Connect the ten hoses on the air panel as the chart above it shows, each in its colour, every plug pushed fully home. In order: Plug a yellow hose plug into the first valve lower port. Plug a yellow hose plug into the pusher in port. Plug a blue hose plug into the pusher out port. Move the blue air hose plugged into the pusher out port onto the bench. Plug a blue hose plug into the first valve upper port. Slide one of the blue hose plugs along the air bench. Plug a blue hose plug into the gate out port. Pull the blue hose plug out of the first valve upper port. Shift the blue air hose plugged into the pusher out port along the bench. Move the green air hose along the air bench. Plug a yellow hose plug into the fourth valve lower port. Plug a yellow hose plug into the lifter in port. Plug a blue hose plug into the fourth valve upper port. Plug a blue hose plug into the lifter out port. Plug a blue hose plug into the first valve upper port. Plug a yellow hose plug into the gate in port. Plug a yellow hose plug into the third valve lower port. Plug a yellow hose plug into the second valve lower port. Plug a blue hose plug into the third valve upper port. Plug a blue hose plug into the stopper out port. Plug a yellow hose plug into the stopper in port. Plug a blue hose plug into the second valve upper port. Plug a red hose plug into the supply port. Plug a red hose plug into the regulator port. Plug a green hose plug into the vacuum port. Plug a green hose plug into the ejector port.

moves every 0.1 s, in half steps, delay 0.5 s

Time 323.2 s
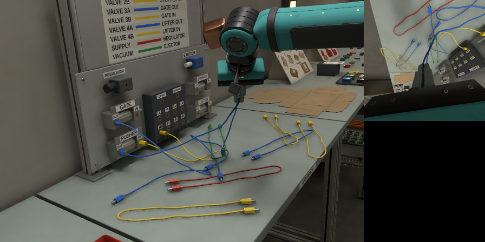C518 R530557478508580559401499515003

R520594479492536504500
R518604477492518506500
R516608478491506508500
R516606478493500508500
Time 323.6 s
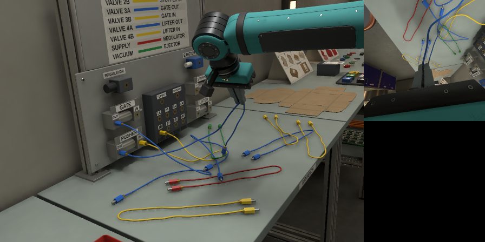C518 R531559476535580549419499559003

R513602479493500508500
R509596480496498507500
R504588480496498505500
R502582482496498505500
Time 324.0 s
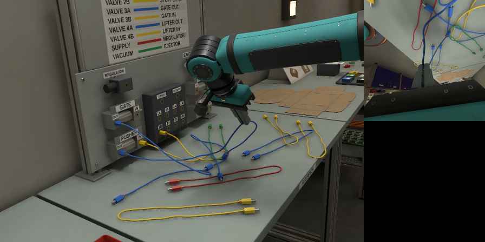C518 R534576473543582538433500574003

R500578481
R499576483497498503500
R499566485497498503500
R498552487
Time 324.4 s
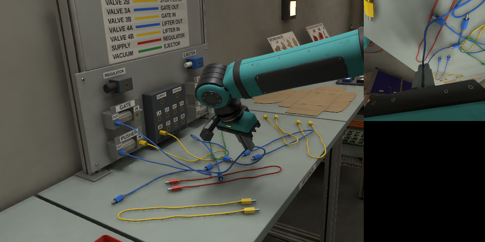C518 R535591470540585535433500574003

R499532489
hold
hold
hold
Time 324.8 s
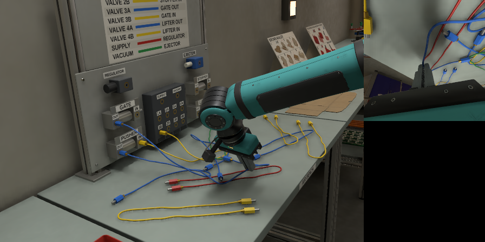C518 R535605467538586534432500574003

hold
R502496501500500500514
R502496501500500500513
hold
